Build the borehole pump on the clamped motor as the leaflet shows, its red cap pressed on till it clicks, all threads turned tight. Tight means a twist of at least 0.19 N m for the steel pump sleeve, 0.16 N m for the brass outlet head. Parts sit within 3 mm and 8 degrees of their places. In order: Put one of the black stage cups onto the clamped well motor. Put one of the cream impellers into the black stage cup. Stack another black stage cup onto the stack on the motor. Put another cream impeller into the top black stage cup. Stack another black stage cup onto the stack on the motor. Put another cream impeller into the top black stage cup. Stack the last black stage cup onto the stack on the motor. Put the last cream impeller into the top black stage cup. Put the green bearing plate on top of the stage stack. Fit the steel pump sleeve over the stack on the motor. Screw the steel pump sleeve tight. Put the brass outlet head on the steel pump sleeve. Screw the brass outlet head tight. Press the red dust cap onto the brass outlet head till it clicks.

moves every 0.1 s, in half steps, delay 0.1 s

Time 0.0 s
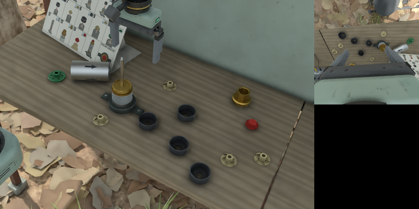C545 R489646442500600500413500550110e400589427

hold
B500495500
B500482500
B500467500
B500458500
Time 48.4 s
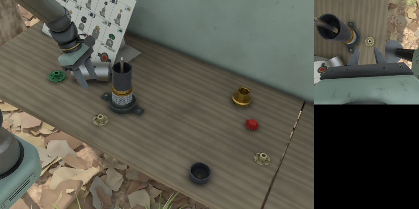C545 R452708477536592486464500407043e405588430

R515570479502470506500
R514554489500478504500
R510534498500486502500
R504516500
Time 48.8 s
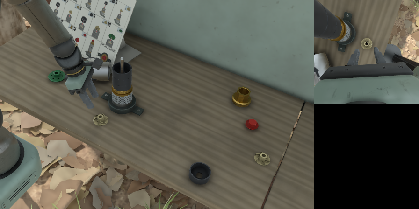C545 R455723472534594495484500401043e412590434

hold
R500500500500500500500
hold
R502502500
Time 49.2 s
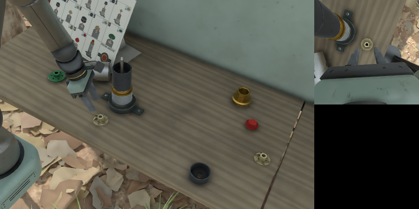C545 R455725472534594496487500401043e413591436

R506512500
R510528500
R518550499e540526540
R524564497500498500500e548536554
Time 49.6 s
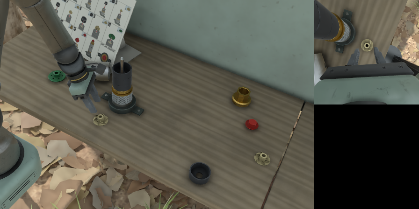C545 R457728472534594496487500401043e415592438

R520556497
R512538499
R506518500
hold
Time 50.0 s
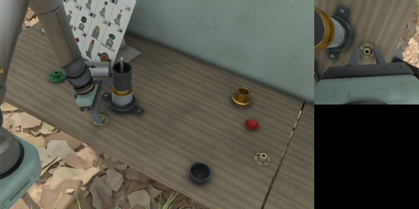C545 R461739471534594496488500401043e424599449

hold
hold
hold
R500500500500500500460
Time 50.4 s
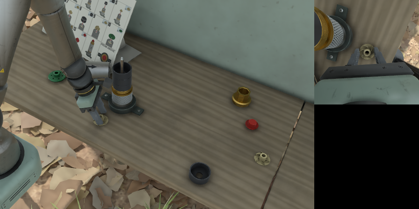C545 R461740471534594496488500401043e424599449

R500500500500500500460
R500500500500500500474
hold
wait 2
R500486500
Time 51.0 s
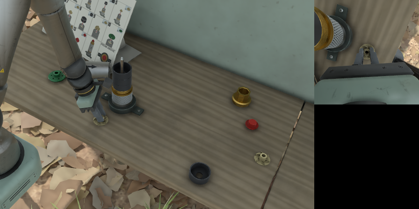C545 R461740471534594496488500401018e424599449

R500466500
R502440500
R502418504500498500500
R504406508
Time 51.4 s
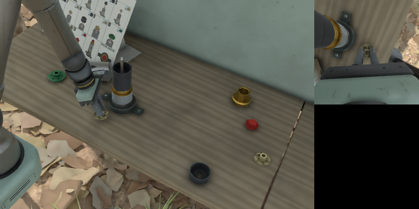C545 R461730471534594496488500401018e420595442

R508400510500496500500
R513398515500494500500
R515398521500494502500
R519398527500492502500
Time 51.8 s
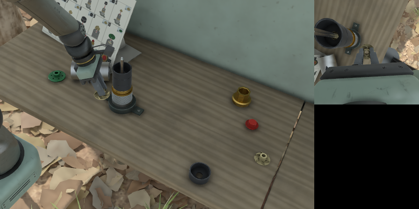C545 R464705475534594498492500400018e405587424

R523400531498490500500
R528410535498490500500
R534426541500492500500
R542454546500492500500
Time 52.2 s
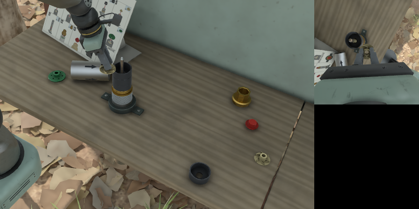C545 R469687481534594499499500400018e400586421

R544480550500492500500
R540500544500494500500
R527508531502496500500
R513506515
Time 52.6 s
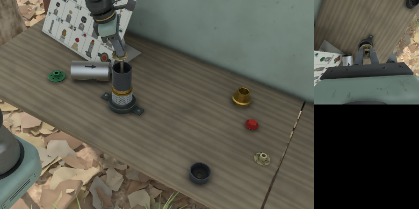C545 R478683492533594501504500400018e409588426

R504502504500498498500
hold
hold
R500502500500502500500
